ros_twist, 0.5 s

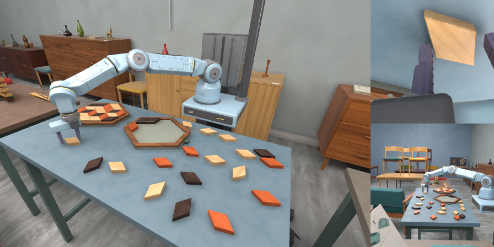R 674 -358 26, 0 0 -100, 95 -33 0, 52. Base. Camera 1046 362 469, -78 -40 -49, -47 88 2

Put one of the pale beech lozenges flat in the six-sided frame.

twist: {linear: {x: 0.000, y: 0.000, z: 0.001}, angular: {x: 0.00, y: 0.00, z: 0.00}}
gripper: {position: 0.002}
cmd_vel: {linear: {x: 0.000, y: 0.000}, angular: {z: 0.000}}
